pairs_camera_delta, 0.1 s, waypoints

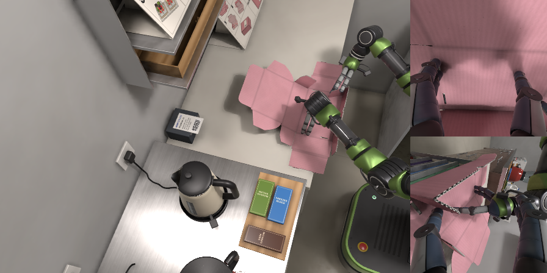R 531 -190 1460, -49 87 8, -16 0 -99, 126, tips 0 -76 145, 12 74 147, -12 74 147. L 444 -82 1515, 7 42 90, 38 -85 37, 126, tips 0 75 146, 12 -74 147, -12 -74 146. Base. Camera 1386, -16 -44 -88

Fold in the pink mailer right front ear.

R: position x=+24 y=+40 z=-17 rotation rx=-2.1 ry=-5.5 rz=-10.2 thumb thumb_x=+0 thumb_y=+1 thumb_z=+1 index index_x=+0 index_y=+0 index_z=+0 middle middle_x=+0 middle_y=+0 middle_z=+0 | L: position x=+4 y=+10 z=+10 rotation rx=-0.4 ry=-0.2 rz=+1.1 thumb thumb_x=+0 thumb_y=+0 thumb_z=-1 middle middle_x=+0 middle_y=-7 middle_z=-2 | base forward=-1 left=+0 turn_left=+0.0
